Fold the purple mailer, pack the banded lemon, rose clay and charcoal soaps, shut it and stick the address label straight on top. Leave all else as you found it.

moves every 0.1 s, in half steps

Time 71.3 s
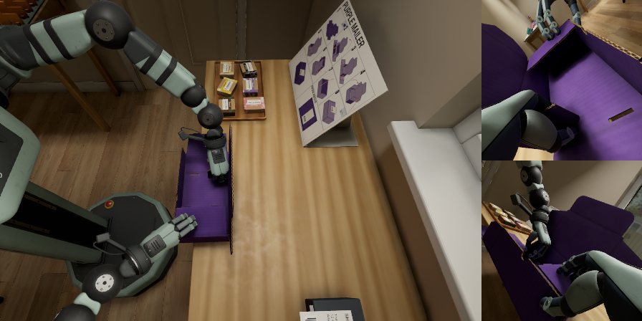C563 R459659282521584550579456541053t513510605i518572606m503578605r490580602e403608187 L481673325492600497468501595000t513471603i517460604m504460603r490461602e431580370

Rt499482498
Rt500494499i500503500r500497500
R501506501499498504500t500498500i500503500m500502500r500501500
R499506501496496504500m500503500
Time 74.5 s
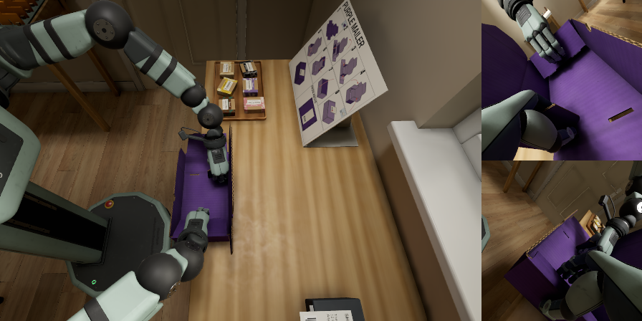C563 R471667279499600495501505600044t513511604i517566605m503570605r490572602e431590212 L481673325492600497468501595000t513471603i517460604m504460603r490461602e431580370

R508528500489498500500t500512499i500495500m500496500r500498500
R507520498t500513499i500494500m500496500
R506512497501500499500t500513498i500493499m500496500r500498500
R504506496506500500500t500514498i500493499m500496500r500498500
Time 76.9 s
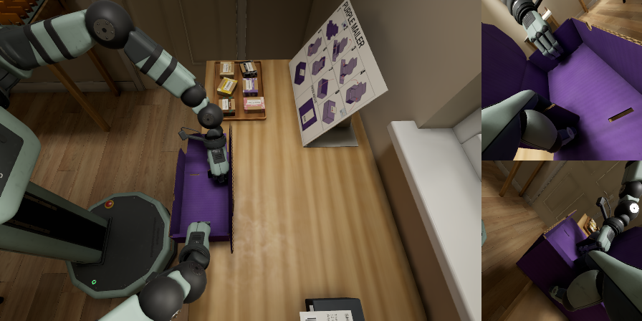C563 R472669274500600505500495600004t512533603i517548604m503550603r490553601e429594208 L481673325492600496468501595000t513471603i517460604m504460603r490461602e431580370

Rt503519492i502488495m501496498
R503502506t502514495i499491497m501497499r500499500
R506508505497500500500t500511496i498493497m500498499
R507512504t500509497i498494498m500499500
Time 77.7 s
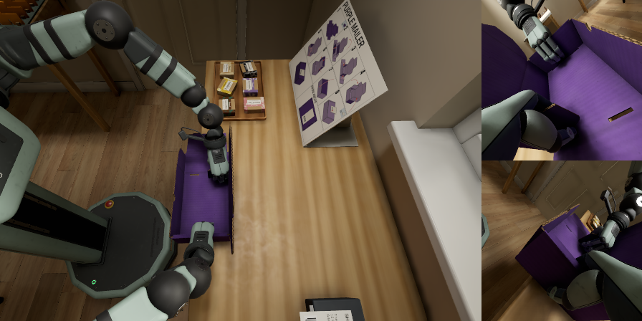C563 R475672275500600501500499600006t514531604i517549605m504550605r490552601e431594211 L481673325492600497468501595000t513471603i517460604m504460603r490461602e431580370

R506512503497500500500r500501500
Rt499505498m500500499
Ri500498499m500501500
hold
R501508501t499504499r500501501
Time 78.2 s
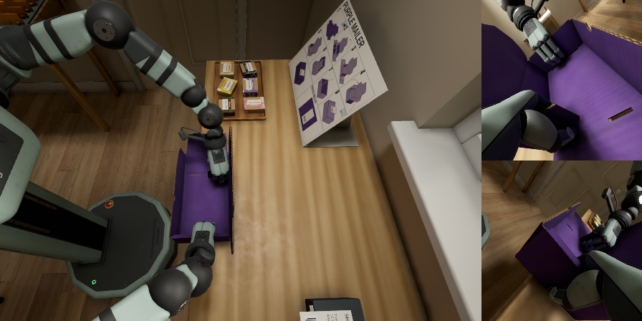C563 R475672275500600500500500600007t513530604i518549604m504551604r490553601e431594212 L481673325492600497468501595000t513471603i517460604m504460603r490461602e431580370

R501514501
R501520501
R501522501r500499500
R501520501i500498500
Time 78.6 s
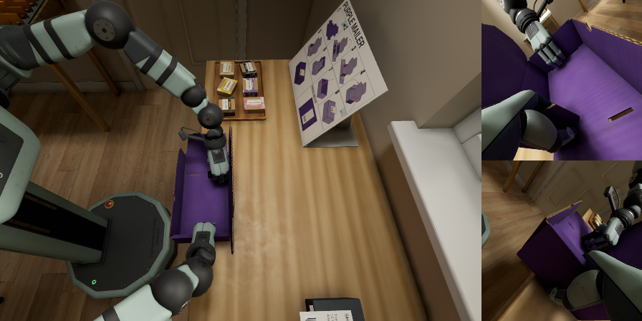C563 R475674275500600500500500600007t512530604i518548604m504550604r490553602e431595212 L481673325492600497468501595000t513471603i517460604m504460603r490461602e431580370

R501522501
R501528499
R501530499t501506498r500499500
Rt501507498 L495534506
R501532496
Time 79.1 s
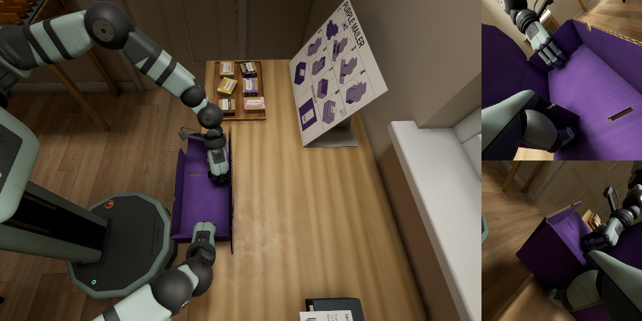C563 R475674275500600502500498600007t513528604i518546604m504550604r490552602e431596213 L481673325493600497468501595000t513471603i517460604m504460603r490460602e431580370

L495536506
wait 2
R501532496 L503508503500500503500t500495499i500502499m500501500
R501534496 L500512503502498504500t500501500i500501500m500501500
Li500499500m500500499r500500499
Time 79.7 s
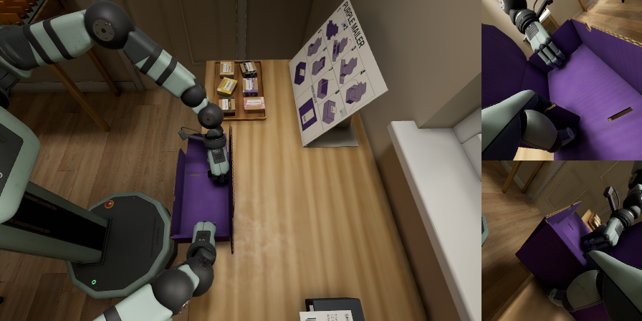C563 R475674275500600502500498600007t513527604i518545603m504549603r490552602e431596212 L481673325492600497468500595000t513472604i517460604m504460603r490460602e431579370

R500534494 Lm500499500r500499500
Lt500499499i500498500m500498500r500498500
L500512503t500500499i500498500m500498500r500498500
Lt500504500i500493501m500493501r500495500
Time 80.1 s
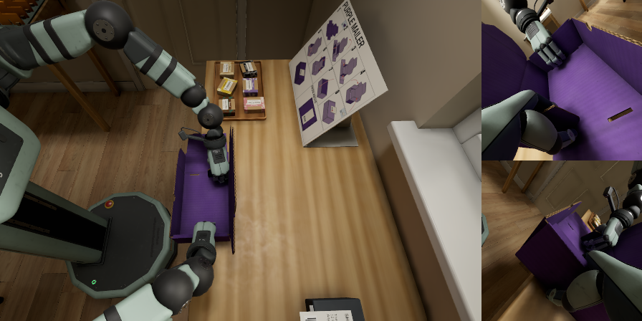C563 R475674275500600502500498600007t513527604i518545603m504549603r490552602e431596212 L481673325492600497467500594002t513474603i517459604m504459603r490459601e431580370

L499502504501498499500t500503501i500493501r500494501
L492474506507496487500t501507501i500485501m500486502r500491501
L487446507512496476500i500487501m500488502r500491501
R498532493 L484430502512496470500t500509501i500490501m500490502r500491500
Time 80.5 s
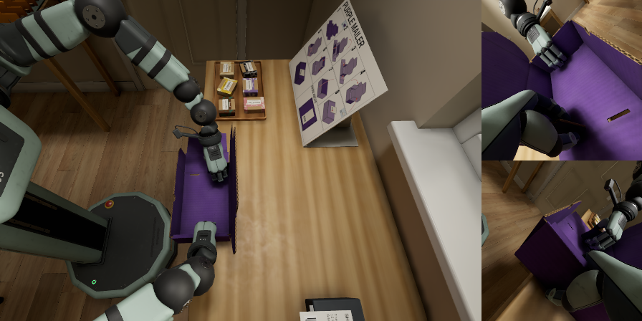C563 R475674276500600501500499600007t514527605i518545603m504549603r490552602e431596212 L480668326501600501465499594021t513480604i517446604m504447604r490451602e429570370

L486432498512496473500t500505501i501497501m500496501r500492500
L488436492511496474500t500504500i501496500m500495500r500491500
L488448486506494479500t500501500m500497500r500494500
L485464481500488486500t500504500i500494500m500494500r500493500
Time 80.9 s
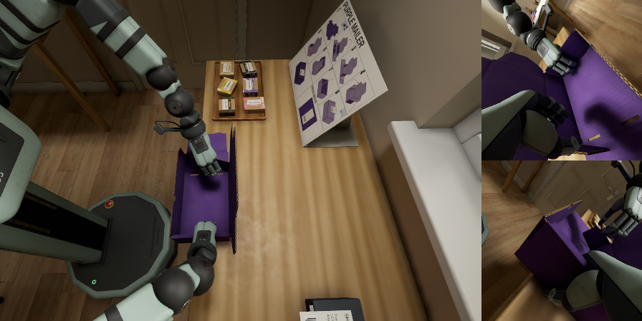C563 R475674276500600501500499600007t514527604i518545603m504549603r490552602e431596212 L478654325520598509461500592032t513486604i518441605m504440605r490440602e422554367

L481476474494482492500t500502500i500497500m500497500r500497500
L476484464489474495500t500504500i500496500m500496500r500496500
L475486457484470496500i500497500m500497500r500497500
L476490458483470498500t500501500
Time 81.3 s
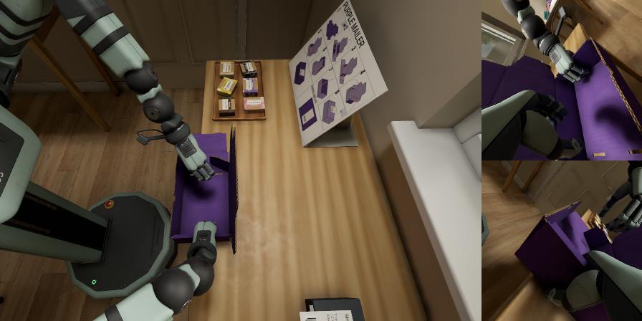C563 R475674276500600501500499600007t514527604i518545603m504549603r490552602e431596212 L473649318523597505446509584040t513489605i518436605m504436605r490436602e419549365

L478494460484472499500
L479496461486474498500t500499500i500499500
L479496461486474498500t500498500
L480498460487474499500t500498500
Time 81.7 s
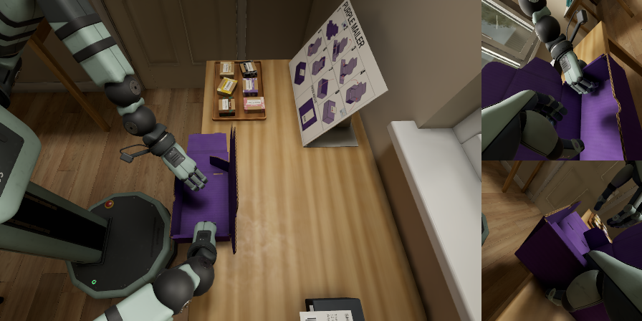C563 R475674276500600501500499600007t514527604i518545603m504549603r490552602e431596212 L468648309525597499431519570041t513489605i518435605m504435605r490434602e418547359

L479500453486474498500
L477504443484470496500e504506438
L475510433484468496500e505516419
L475514424484466496500e512536418
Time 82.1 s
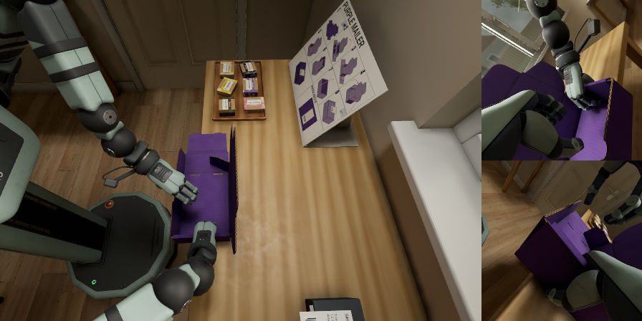C563 R475674276500600501500499600007t514527604i518545603m504549603r490552602e431596213 L463649297527596494419527552040t513487605i518434605m504435605r490434602e418548346

L475520416483466495500e525564424
L476524412483466495500e532590425
L479522423484472496500e525590433
L489512459491484497500e510552463
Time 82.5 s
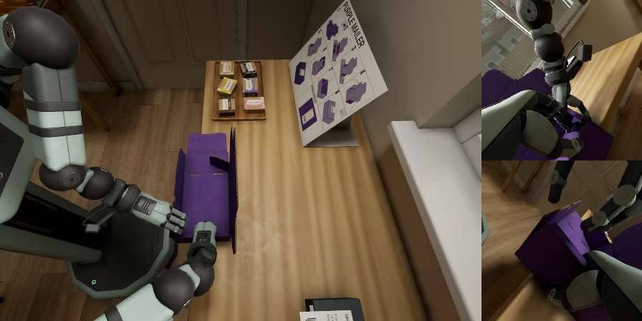C563 R475674275500600502500498600007t514527604i518545603m504549603r490552602e431596213 L457653279532594489410534528040t513487605i518434605m504435605r490434602e424564331

hold
hold
hold
hold
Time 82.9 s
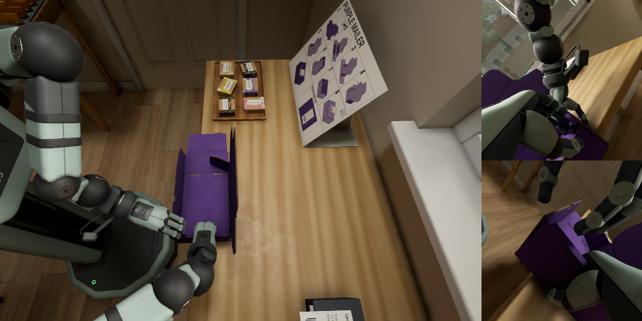C563 R475674275500600502500498600007t514527604i518545603m504549603r490552602e431596213 L457653278533594488410535526040t513487605i518434605m504435605r490434602e424566330

hold
L503502503
L502502504
hold
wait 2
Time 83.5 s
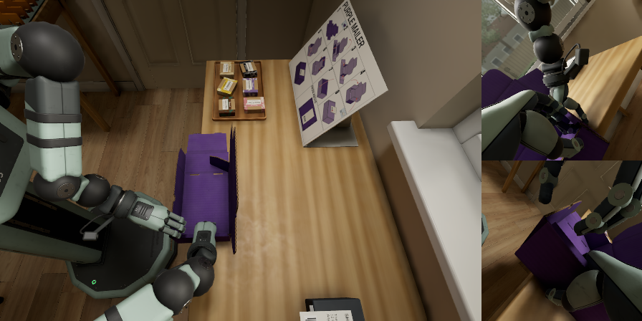C563 R475674275500600502500498600007t514527604i518545603m504549603r490552602e431596213 L457653278533594488410535526040t513487605i518434605m504435605r490434602e424566330

L507510498501500499500e504514496
L510520495503500497500e507526493
L507516496503500497500e505524491
hold
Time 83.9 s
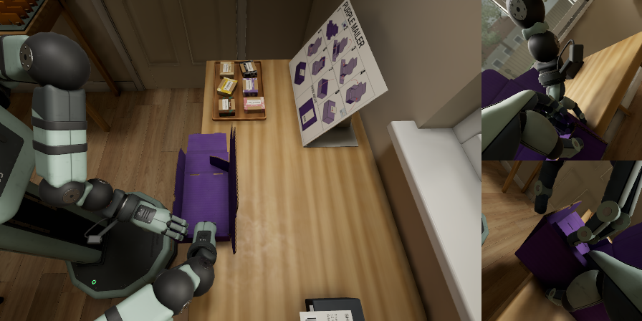C563 R475674275500600502500498600007t514527604i518545603m504549603r490552602e431596213 L458656277535593490410536526040t513487605i518434605m504435605r490434602e425570329

hold
hold
L501504501
L501510501
L501514501
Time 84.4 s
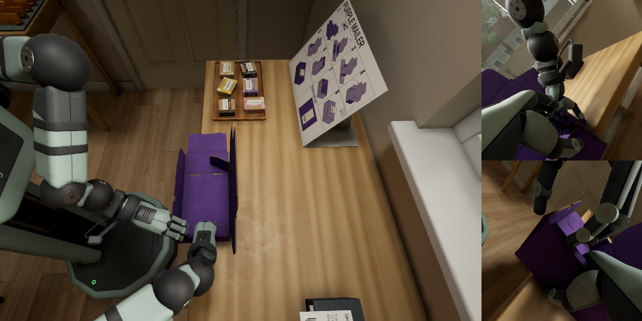C563 R475674275500600502500498600007t514527604i518545603m504549603r490552602e431596213 L458657277535593490411536526040t513487605i518434605m504435605r490434602e425570329

L501516501
L501516501t500496500i500503500m500503501r500503500
L504514501t500491499i500504500m500502501
L506512500t501478495i499511498m500506500
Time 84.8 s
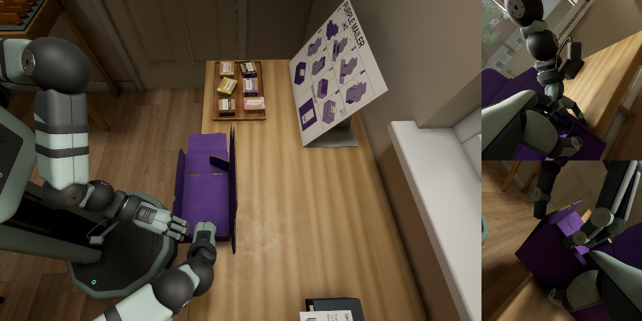C563 R475674275500600502500498600007t514527604i518545603m504549603r490552602e431596213 L458657277536593490411538526035t513484604i518437605m504435604r490436602e425571328

Lt503468489i499518496m500510499
R497534494 L503514500t502477493i499513497m500508499r500504500
L501518501t501491497i500509498m500507500r500506500
Lt500501501i500504500m500504501r500506500
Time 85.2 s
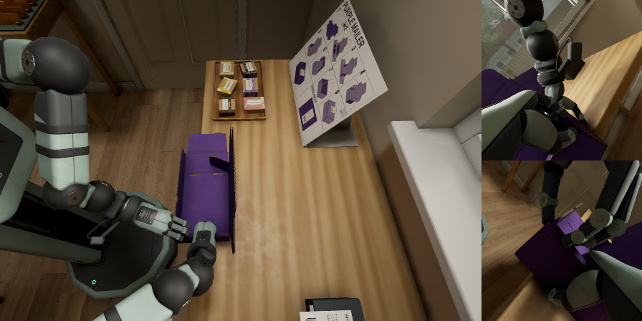C563 R475674275501600502500498600007t514527604i518545603m504549603r490552602e431596213 L459657277537592489411538526021t514473602i517441605m503437604r490440602e425571328

Lt499503501i500502500m500503501
Lt499504501i500501500
Li500501500m500503501r500502500
hold
Lt500504500i500498500m500501501r500493500
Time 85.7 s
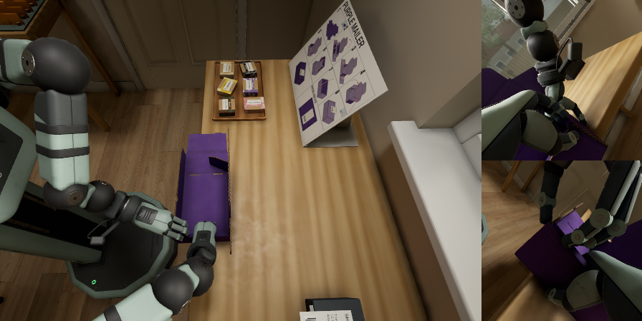C563 R475674275501600502500498600007t514527604i518545603m504549603r490552602e432596213 L459657277537592489411538526025t513477604i518441605m503438604r490445602e425571328

hold
Rt500514496i499498500m500500501r500498499 Lt500506501i500497501m500500502
Rt501522491i499494498m500498499r500497499 Li500497501
R504502501500500500500t502525489i499492497m500497499 L504502501500500500500i500497501
